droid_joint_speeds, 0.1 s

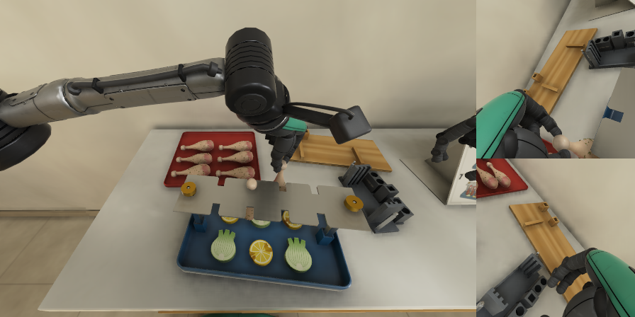R joints 88 113 -64 122 108 -65 -8, 386 -416 210, -1 0 -100, 94 33 -1, 35, tips 15 22 124, 23 72 125, 6 71 125, -10 40 66, -21 39 60. L joints 104 24 -80 117 70 -76 53, 411 -91 189, 0 0 -100, -75 67 0, 8, tips 16 -31 124, 15 -62 126, 7 -45 62, -10 -43 56, -22 -42 51. Torso joints 211. Base. Head 0 34. Camera 160 0 443, 72 0 -69, 0 -100 0

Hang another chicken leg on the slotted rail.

[0.00, 0.00, 0.00, 0.00, 0.00, 0.00, -0.01, 0.64, 0.000, 0.000, 0.000, 0.000, 0.000, 0.000, 0.000, 0.000, 0.000, 0.000, 0.000, 0.000, 0.000, 0.000, 0.000, -0.03, 0.03, 0.01, 0.17, -0.05, -0.01, 0.09, 1.00, 0.000, 0.000, 0.000, 0.000, 0.000, 0.000, 0.000, 0.000, 0.000, 0.000, 0.000, 0.000, 0.000, 0.000, 0.000, 0.000, 0.000, 0.000, 0.00, 0.00, 0.00]
